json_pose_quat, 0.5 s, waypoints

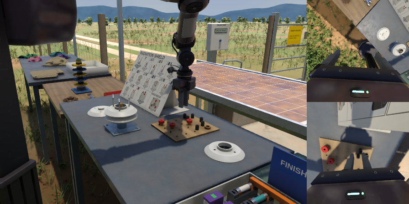R 528 -361 78, -1 0 -100, 91 -42 -1, 24. L 462 316 444, 0 0 -100, 0 -100 0, 110. Base. Camera -511 -593 440, 89 32 -32, 34 -94 0
{"right": {"position": [0.528, -0.361, 0.078], "rotation": [0.003, -0.841, -0.540, 0.003], "gripper": 0.024}, "left": {"position": [0.462, 0.316, 0.444], "rotation": [0.000, 1.000, 0.000, -0.001], "gripper": 0.110}, "base": [0.000, 0.000, 0.000]}

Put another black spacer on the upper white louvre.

{"right": {"position": [0.535, -0.370, 0.049], "rotation": [-0.002, -0.844, -0.537, 0.000]}, "left": {"position": [0.461, 0.317, 0.444], "rotation": [0.000, 1.000, 0.000, 0.000]}}
